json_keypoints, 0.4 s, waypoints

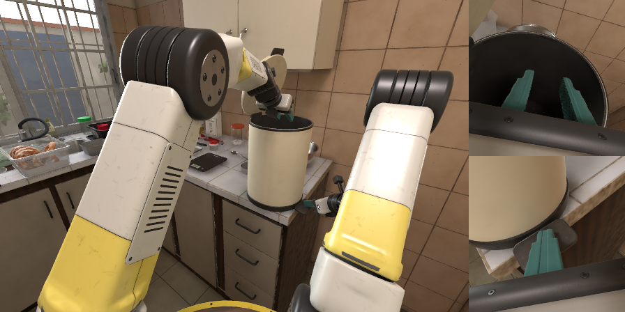R 607 -403 32, 80 21 -56, 25 -97 0, 0. L 706 -308 367, 61 -57 -55, -68 -74 0, 40. Camera -45 -14 547, 91 -12 -40, -14 -99 0
{"right": {"points": [510.3, -427.5, 99.2, 604.1, -393.1, 32.0, 609.1, -412.5, 32.1]}, "left": {"points": [632.4, -240.6, 433.0, 685.6, -330.5, 366.8, 726.3, -286.2, 366.7]}}

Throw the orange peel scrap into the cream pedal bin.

{"right": {"points": [510.2, -426.2, 94.1, 602.9, -391.8, 25.2, 607.9, -411.2, 25.3]}, "left": {"points": [583.9, -186.1, 453.9, 637.8, -276.2, 388.4, 678.5, -231.8, 388.6]}}
